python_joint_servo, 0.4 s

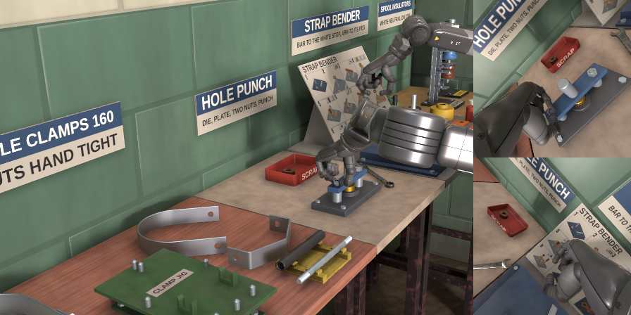R joints 142 68 -114 97 -90 72 -152, 530 -389 194, 0 0 -100, 100 0 0, 13, tips 17 27 106, 17 67 108, 6 44 74, -9 40 66, -21 39 59. L joints 116 25 -106 99 74 -56 57, 552 9 58, 0 1 -100, -90 44 0, 3, tips 18 -33 106, 19 -59 107, 7 -44 64, -10 -41 57, -22 -41 52. Torso joints 192. Base. Camera 247 1334 606, 37 -87 -33, -92 -38 -4
right.servo_j([2.484, 1.195, -1.982, 1.693, -1.564, 1.264, -2.651])
right.gripper.move(0.013)
right.move_thumb(0.017, 0.027, 0.106)
right.move_index(0.017, 0.067, 0.108)
right.move_middle(0.006, 0.044, 0.074)
right.move_ring(-0.009, 0.040, 0.066)
right.move_little(-0.021, 0.039, 0.059)
left.servo_j([2.032, 0.432, -1.848, 1.730, 1.290, -0.977, 0.990])
left.gripper.move(0.003)
left.move_thumb(0.018, -0.033, 0.106)
left.move_index(0.019, -0.059, 0.107)
left.move_middle(0.007, -0.044, 0.064)
left.move_ring(-0.010, -0.041, 0.057)
left.move_little(-0.022, -0.041, 0.052)
torso.move(0.192)
base.move(0.000, 0.000, 0.000)

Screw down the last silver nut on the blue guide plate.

right.servo_j([2.481, 1.195, -1.983, 1.693, -1.565, 1.262, -2.652])
right.gripper.move(0.012)
right.move_middle(0.006, 0.044, 0.073)
right.move_ring(-0.009, 0.040, 0.065)
left.servo_j([1.881, 0.489, -1.682, 1.539, 1.756, -0.892, -0.073])
left.gripper.move(0.000)
left.move_thumb(0.018, -0.038, 0.104)
left.move_index(0.019, -0.054, 0.105)
left.move_middle(0.007, -0.045, 0.063)
left.move_ring(-0.010, -0.043, 0.055)
left.move_little(-0.021, -0.042, 0.051)
